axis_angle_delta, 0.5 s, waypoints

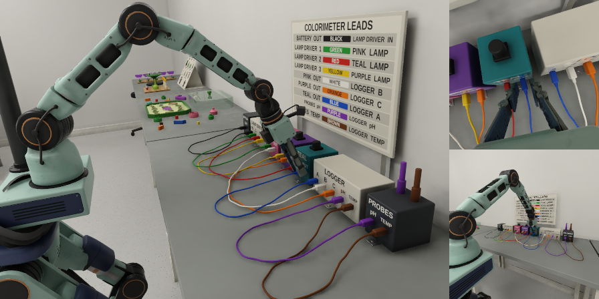R 711 -81 840, 42 -1 -91, -2 -100 0, 30. Base. Camera 233 -973 1266, 25 91 -33, 95 -29 -7

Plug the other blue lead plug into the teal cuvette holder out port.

position: -3.3 0.1 5.5
